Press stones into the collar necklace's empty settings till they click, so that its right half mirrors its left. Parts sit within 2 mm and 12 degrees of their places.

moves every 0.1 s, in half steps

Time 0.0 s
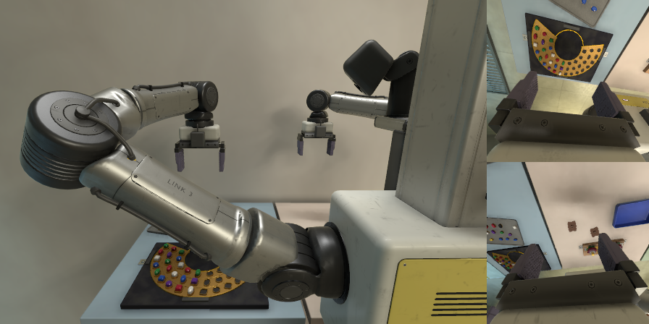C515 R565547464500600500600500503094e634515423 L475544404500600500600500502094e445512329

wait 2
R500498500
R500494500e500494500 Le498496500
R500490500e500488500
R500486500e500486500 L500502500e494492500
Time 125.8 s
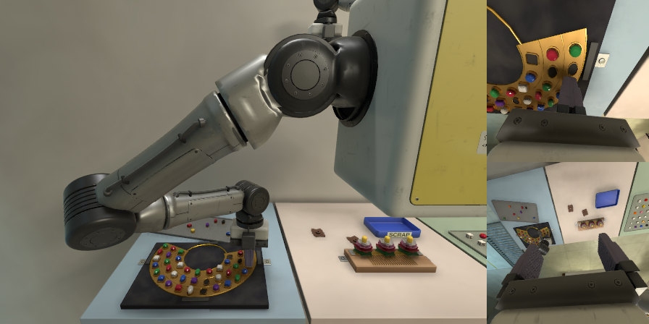C515 R565472464500600500600500502094e634440423 L506604392500600500600500491000e443544342

L491466520
L480474541502498500500
L471488566
L464492582500498500500
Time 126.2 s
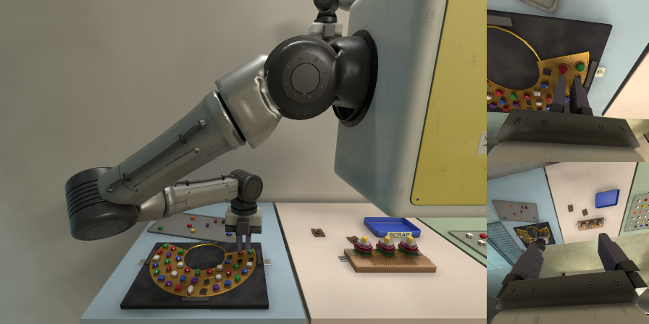C515 R565472464500600500600500503094e634440423 L501599402500600500600500492015e442542346

L459494592500496500500
L459498594500496500500
L459500592
L460502590500498500500
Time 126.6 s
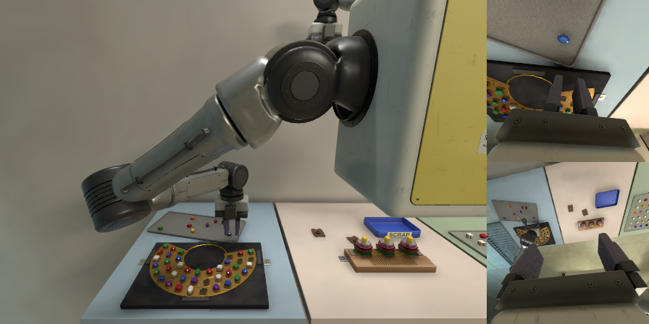C515 R565472464500600500600500502094e634440423 L492598422500600500600500494021e444544355

L458504590500496500500
L459506592
L461506592502496500500
L460508590
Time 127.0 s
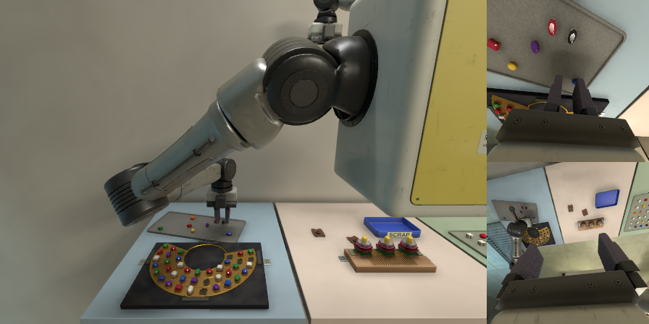C515 R565472464500600500600500502094e634440423 L483600442501600500600499497021e448546366

L462510584502498502500
L468512574500498502500
L477514555
L484516537502498500500
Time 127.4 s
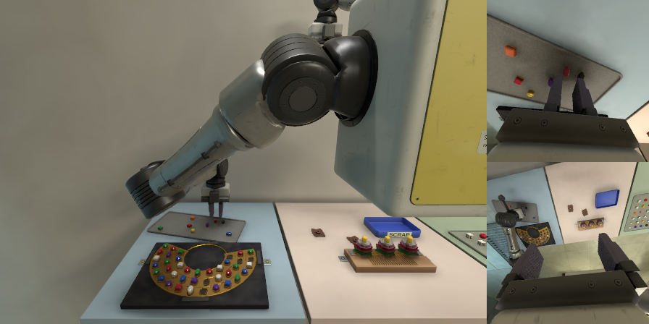C515 R565472464500600500600500502094e634440423 L477602456500600500600500498021e454548377

L491518516
L496518504
L500512500500500502500
hold
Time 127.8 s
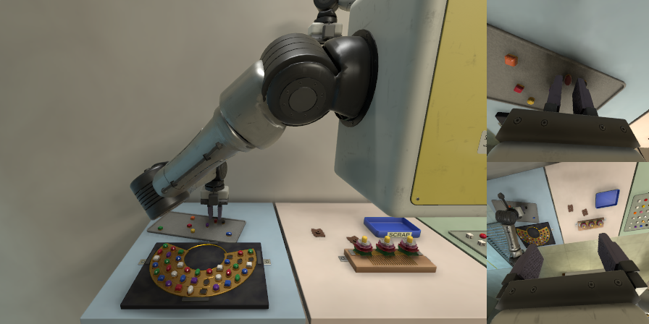C515 R565472464500600500600500503094e634440423 L476605457500600500600500499021e456549378

hold
hold
L500512500500498500500
L500520500
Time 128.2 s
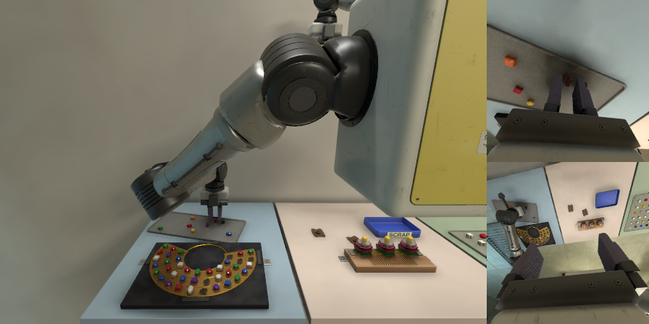C515 R565472464500600500600500502094e634440423 L476607457500600500600500500021e456549379

L502520498
L500512500
hold
hold
hold
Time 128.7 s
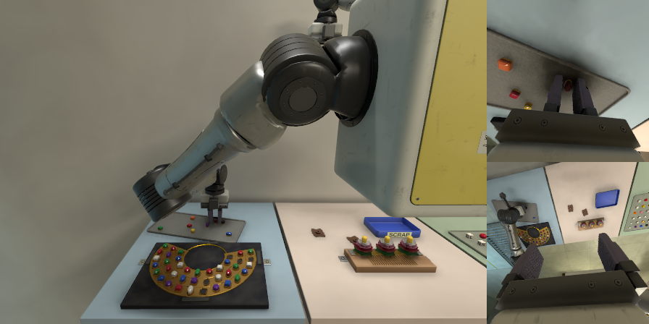C515 R565472464500600500600500502094e634440423 L476609457500600500600500500021e457550379

L500500500500500500479
hold
hold
hold
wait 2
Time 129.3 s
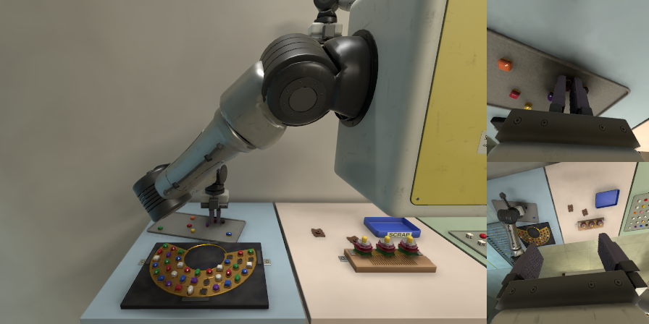C515 R565472464500600500600500502094e634440423 L476609457500600500600500500011e457550379

hold
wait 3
L500482500
L502464496
L509460480
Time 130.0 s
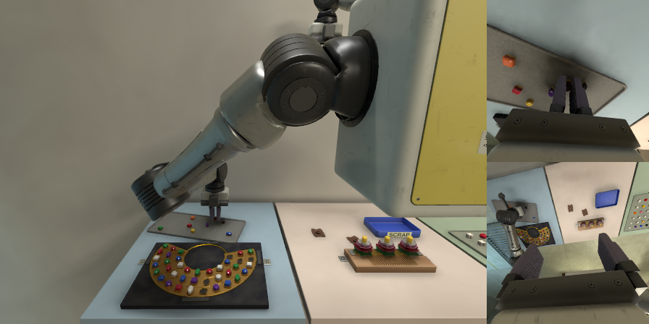C515 R565472464500600500600500502094e634440423 L476605457500600500600500500010e456549378

L522468457
L537476430500504500500
L546482412
L549486401498504498500
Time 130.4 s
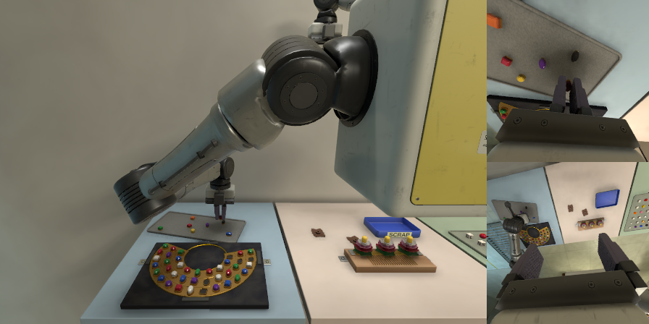C515 R565472464500600500600500503094e634440423 L483599444499600501600501498010e450547369

L551488401498504498500
L551492401498504500500
L551498401498504500500
L551502401500504498500
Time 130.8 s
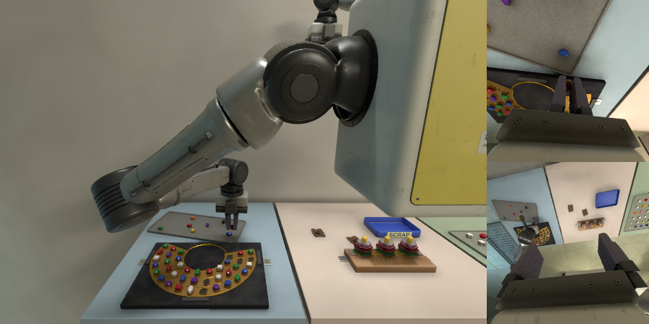C515 R565472464500600500600500502094e634440423 L494597423499600500600501495010e445546358

L551504401500504498500
L546506410500504500500
L540510422498504500500
L531516442
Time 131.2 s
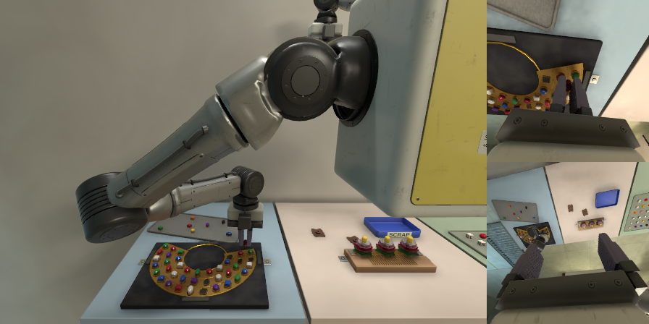C515 R565472464500600500600500502094e634440423 L504598403500600500600500492010e444546349

L522520461500502500500
L511520479500502500500
L504518494
L500512500
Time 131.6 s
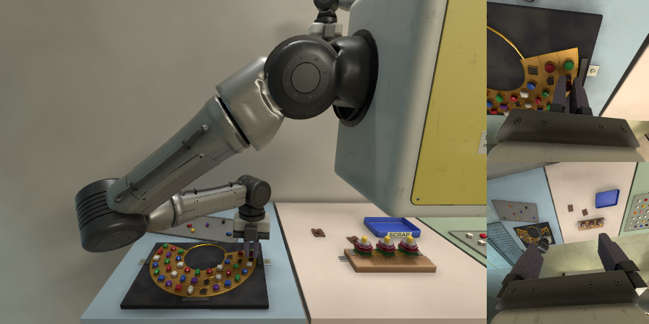C515 R565472464500600500600500502094e634440423 L507603398500600500600500491010e445547346

hold
hold
hold
L498506502
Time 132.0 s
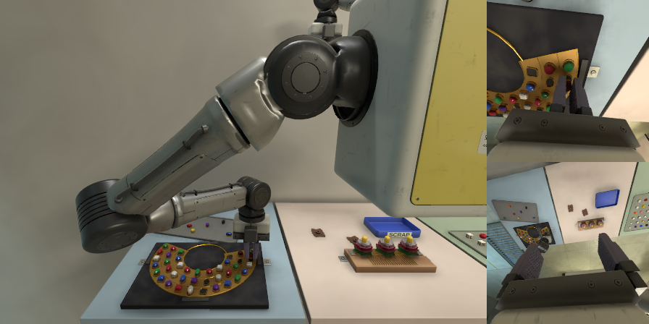C515 R565472464500600500600500502094e634440423 L507603398500600500600500491010e445548346

L498510502
L500510500
L502508500500500500510
L500506500500500500504
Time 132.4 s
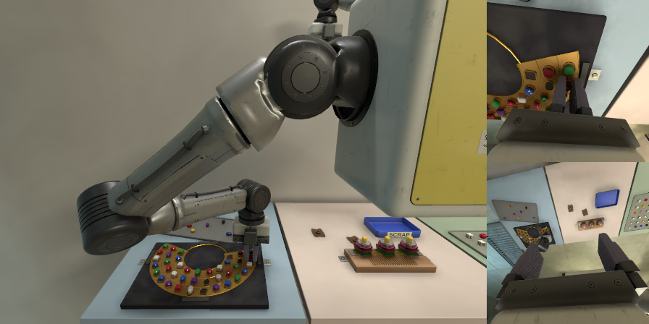C515 R565472464500600500600500503094e634440423 L507605398500600500600500491010e446548346

L500502500
hold
L500498500
L500488500
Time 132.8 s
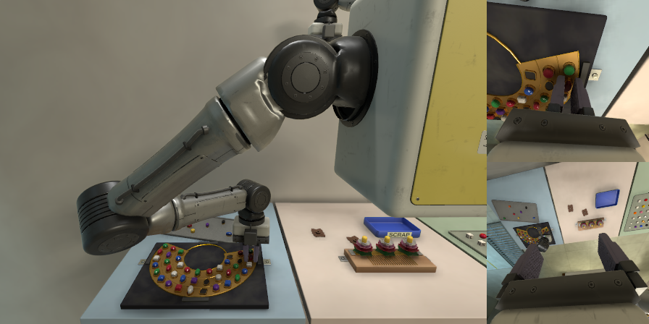C515 R565472464500600500600500503094e634440423 L507605398500600500600500491014e446548346

L500480500
L500484500
hold
L500500500
L500502500500500500485
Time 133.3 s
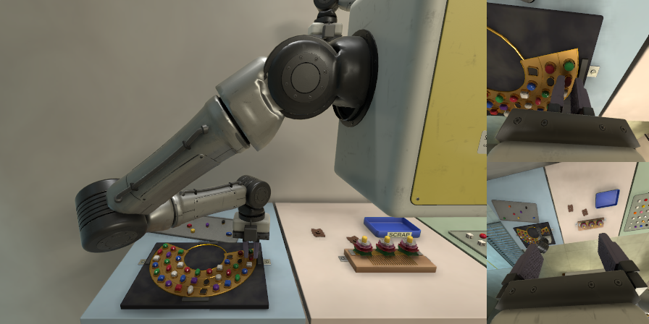C515 R565472464500600500600500502094e634440423 L507603398500600500600500491014e445547346

hold
L500500500
hold
hold
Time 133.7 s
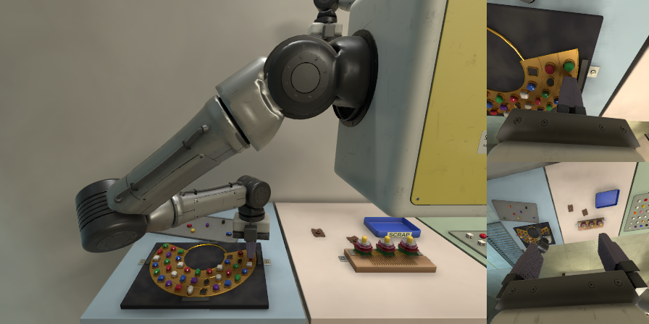C515 R565472464500600500600500502094e634440423 L507603398500600500600500491000e445547346

hold
hold
L500506500
L500514500
L500520500
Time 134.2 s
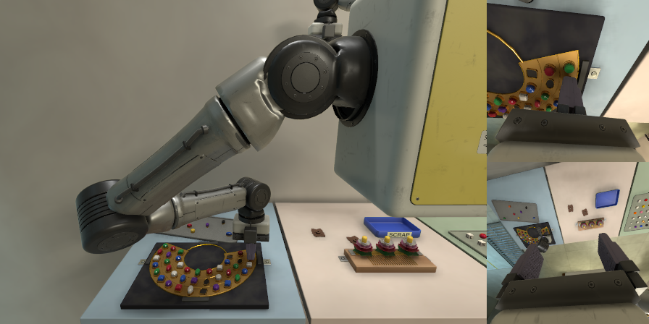C515 R565472464500600500600500503094e634440423 L507604398500600500600500491000e445548346

L500522500
L500528498
L500530500
hold
hold
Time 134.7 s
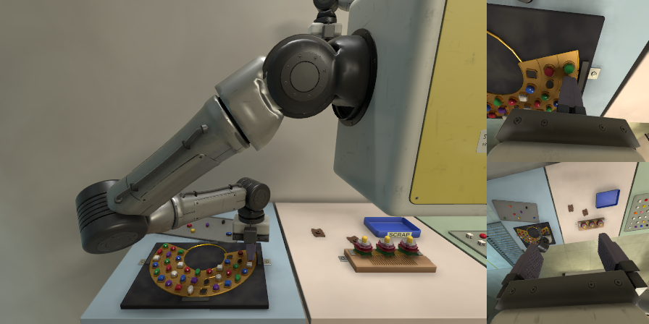C515 R564472464500600500600500503094e634440423 L507604398500600500600500491000e446548346

hold
L500502500
L498476502500498500521
L487466517
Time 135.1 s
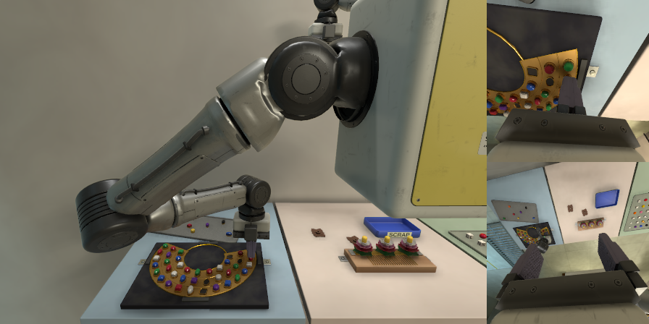C515 R565472464500600500600500502094e634441423 L507601399500600500600499492000e445548346

L470474538500496500500
L457486562500494502500
L448492579500492500500
L440496585502492500500
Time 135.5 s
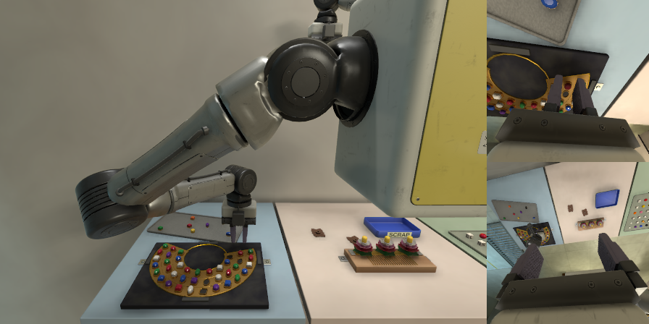C515 R565472464500600500600500502094e634440423 L497598412500600500600500496021e443544351

L436500585502492500500
L438502585500494500500
L440504585500494500500
L440506585500492500500
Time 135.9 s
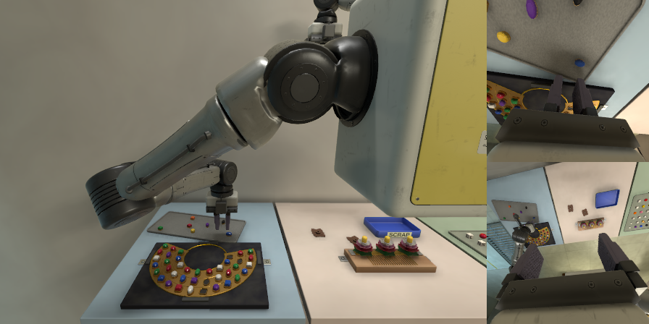C515 R565472464500600500600500502094e634440423 L484599431500600500600500501021e444544358

L438508585500492502500
L444510579502492502500
L451512568502492500500
L462514550500494500500
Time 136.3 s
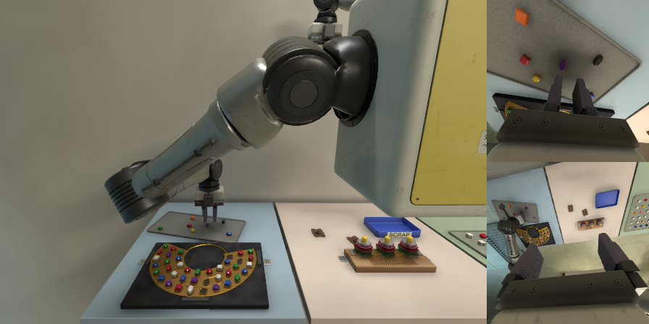C515 R565472464500600500600500502094e634440423 L472601446501600500600499507021e448545368

L476516533
L489520517
L496520506
hold
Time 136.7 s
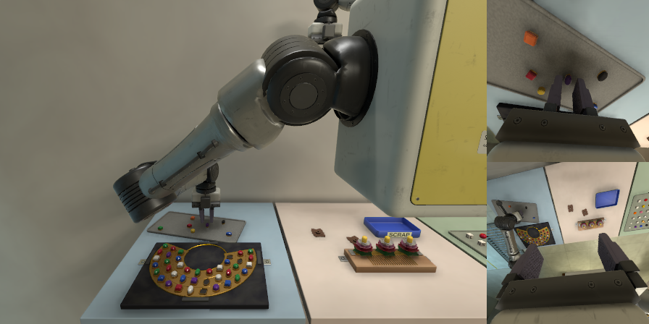C515 R565472464500600500600500503094e634440423 L470605450500600500600500508021e451547371

L500504498
hold
hold
L502512500500502500500
L502520500500504500500
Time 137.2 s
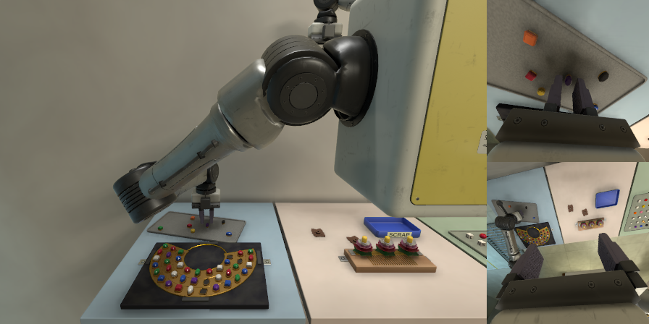C515 R565472464500600500600500503094e634440423 L470606449500600500600500507021e451547371

L502520500500504500500
L500512500
hold
hold
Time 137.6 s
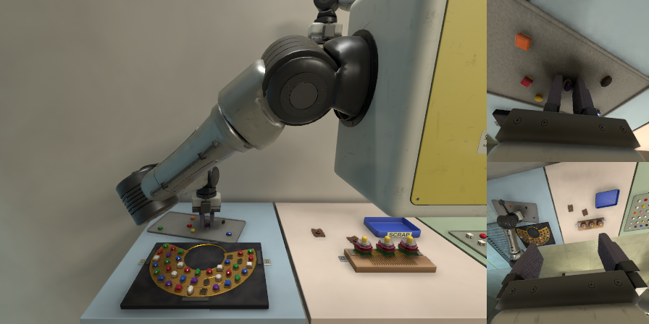C515 R565472464500600500600500502094e634440423 L470609449500600500600500506021e452548371

L498500500500500500479
hold
hold
hold
hold
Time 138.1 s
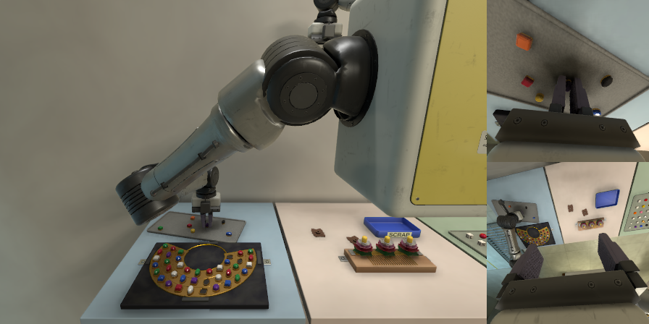C515 R565472464500600500600500502094e634440423 L470609449500600500600500506011e452548371

hold
hold
hold
L500482500
L502464498
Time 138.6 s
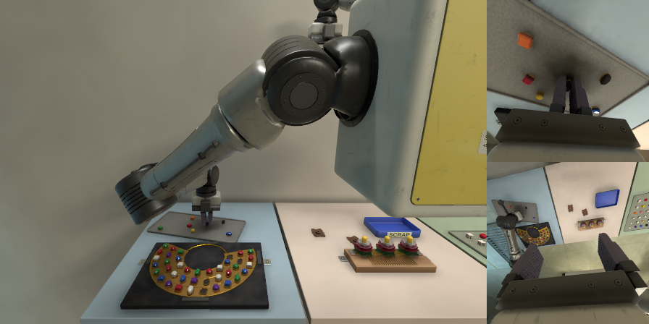C515 R565472464500600500600500502094e634440423 L470606449500600500600500506010e451548371

L509460482500502500500
L522468461500504500500
L535476436500506500500
L544480420500506500500e468476452
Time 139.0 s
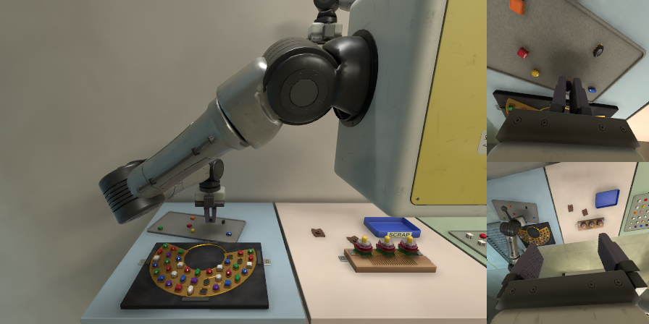C515 R565472464500600500600500503094e634440423 L475600440500600501600500502010e447545365

L548486412500506500500
L550490409500506500500
L550494409498506498500
L550496411498506498500
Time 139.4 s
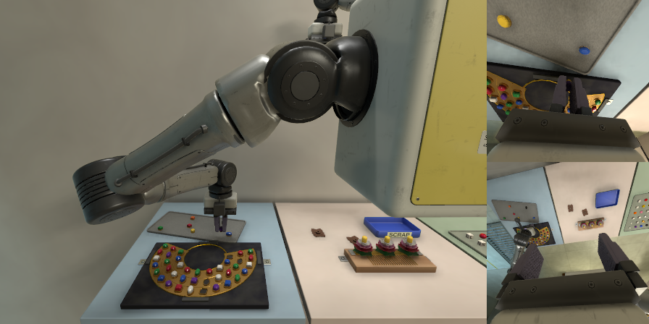C515 R565472464500600500600500502094e634440423 L486597420500600500600500498010e441540355

L548500412500506500500
L548504412500506500500
L546508418498506498500
L540510428498506498500
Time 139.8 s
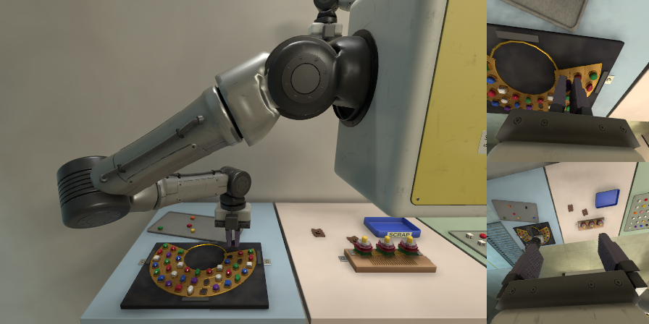C515 R565472464500600500600500502094e634440423 L496598403500600500600500494010e439537347

L529514446500504500500
L520520465500504500500
L511522483
L504520496
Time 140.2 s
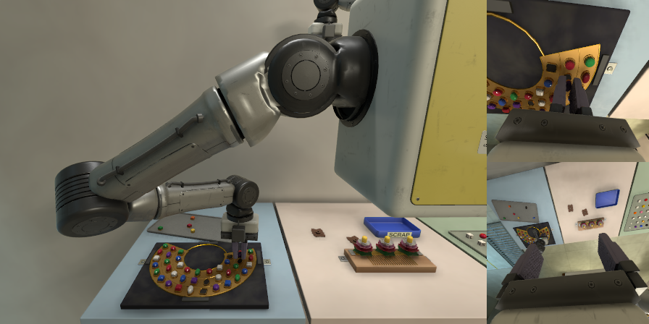C515 R565472464500600500600500502094e634440423 L500602396500600500600500491010e439539343

L498512500
L498504500
hold
hold
L500504500
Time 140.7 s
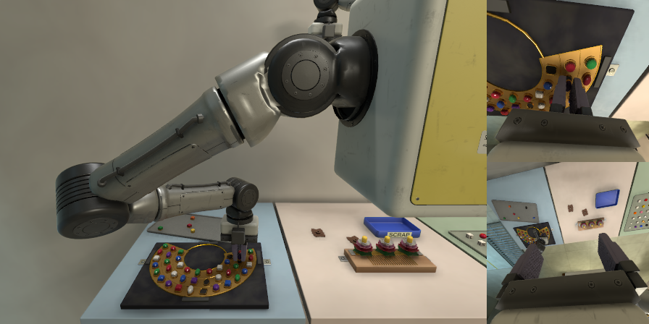C515 R565472464500600500600500502094e634440423 L500603396500600500600500491010e440540343

L500510500
L500512500
L500508500500500500510
L500504500500500500504
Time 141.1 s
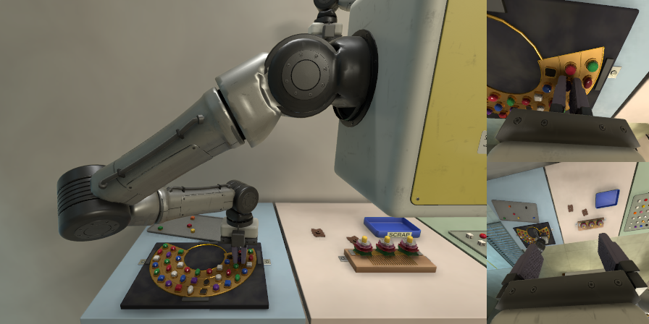C515 R565472464500600500600500503094e634440423 L500605396500600500600500491010e440540343

hold
hold
hold
hold
L500498500
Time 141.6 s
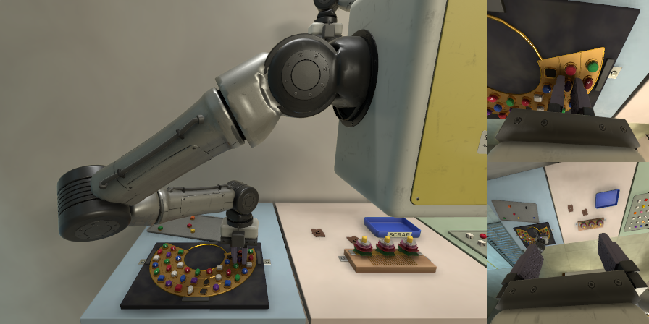C515 R565472464500600500600500503094e634440423 L500606396500600500600500491014e440541343

L500488500
L500480500
L500484500
hold
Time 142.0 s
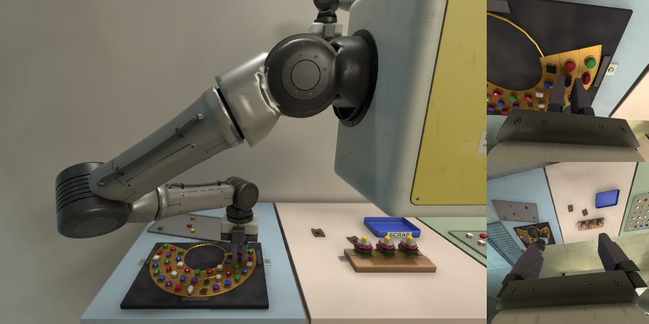C515 R565472464500600500600500502094e634440423 L500603396500600500600500491014e440539343

L500500500
L500500500500500500485
hold
hold
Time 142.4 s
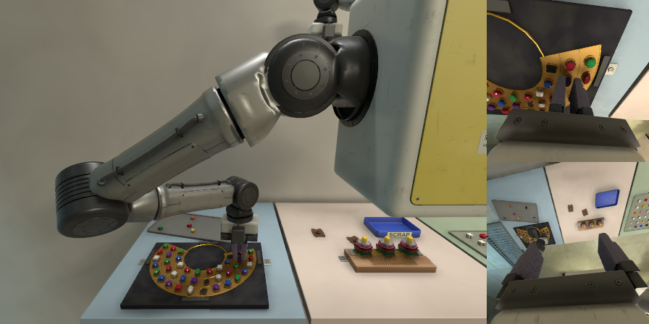C515 R565472464500600500600500502094e634440423 L500602396500600500600500491007e440539343

hold
hold
hold
L500502500
L500508500
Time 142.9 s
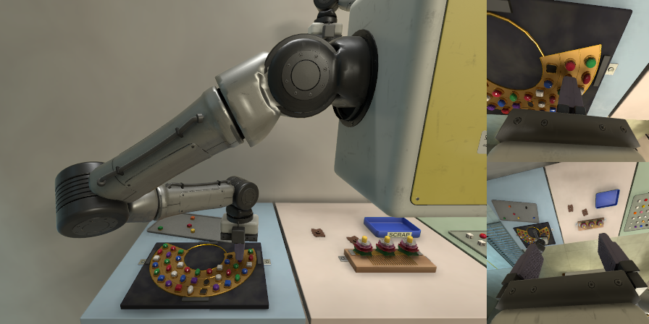C515 R565472464500600500600500502094e634440423 L500603396500600500600500491000e440539343

L500514500
L500518500
L500524500
L500528500
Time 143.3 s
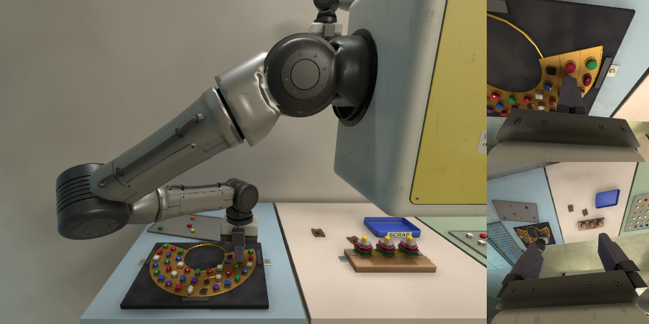C515 R564472464500600500600500503094e634440423 L500604396500600500600500491000e440540343

L500530500
hold
hold
L500502500
L498476504500500502521
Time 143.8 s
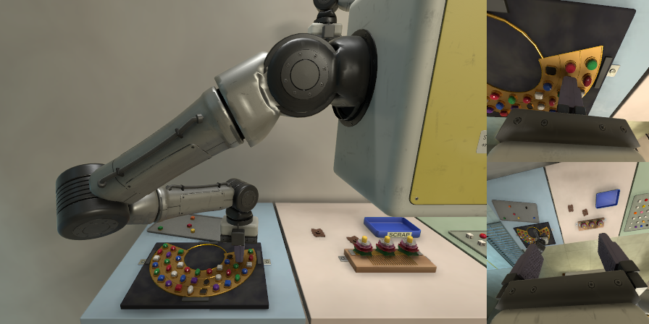C515 R565472464500600500600500502094e634440423 L500604396500600500600500491000e440540343

L485466519500504500500
L464472538500510500500
L445486563502516500500
L434492577502518500500
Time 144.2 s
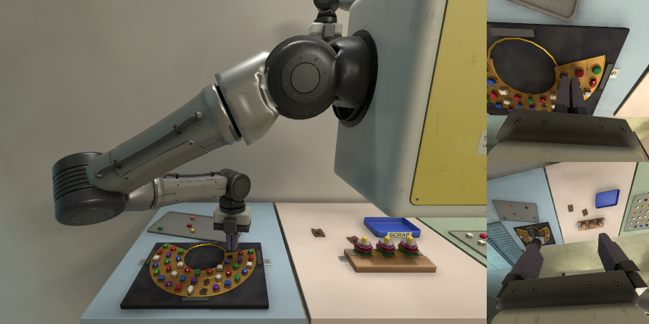C515 R565472464500600500600500503094e634440423 L493599404500600500599500484006e437535346

L426496586500520500500
L424500586500520500500
L424502586500520500500
L426504586500518500500
